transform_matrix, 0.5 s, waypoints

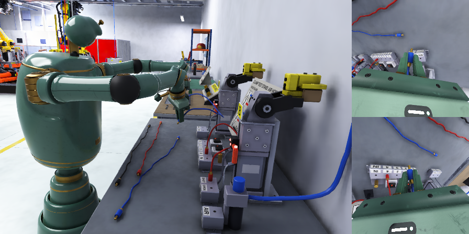R 532 10 197, 11 39 -91, -50 82 29, 15. L 534 398 197, 9 -39 -92, 52 81 -29, 14. Base. Camera 559 -1049 494, -4 96 -27, 100 5 3
right matrix: -0.861 -0.497 0.109 0.532 -0.422 0.817 0.392 0.010 -0.284 0.292 -0.913 0.197; gripper: 0.015
left matrix: -0.852 0.515 0.094 0.534 0.446 0.807 -0.388 0.398 -0.276 -0.288 -0.917 0.197; gripper: 0.014
base: 0.000 0.000 0.000

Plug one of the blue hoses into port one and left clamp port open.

right matrix: -0.675 -0.562 0.479 0.602 -0.391 0.822 0.413 0.091 -0.626 0.091 -0.775 0.156; gripper: 0.000
left matrix: -0.668 0.579 0.469 0.603 0.424 0.813 -0.400 0.351 -0.612 -0.068 -0.788 0.157; gripper: 0.000
